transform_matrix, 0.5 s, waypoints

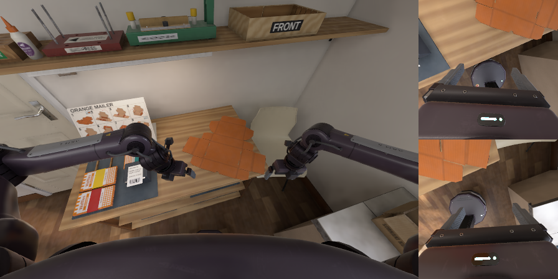R 395 -325 167, 0 0 -100, 0 -100 0, 110. L 385 124 218, 17 -21 -96, -19 -97 17, 110. Base. Head 0 52. Camera 130 1 781, 62 0 -78, 0 -100 0
right matrix: 1.000 0.000 -0.002 0.395 0.000 -1.000 0.001 -0.325 -0.002 -0.001 -1.000 0.167; gripper: 0.110
left matrix: 0.967 -0.191 0.172 0.385 -0.154 -0.966 -0.206 0.124 0.205 0.173 -0.963 0.218; gripper: 0.110
base: 0.000 0.000 0.000
head: -0.001 0.900

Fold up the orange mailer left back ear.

right matrix: 1.000 0.000 -0.001 0.395 0.000 -1.000 0.001 -0.326 -0.001 -0.001 -1.000 0.167
left matrix: 0.966 -0.191 0.172 0.385 -0.154 -0.967 -0.205 0.123 0.205 0.171 -0.964 0.219
base: 0.105 0.033 -0.207
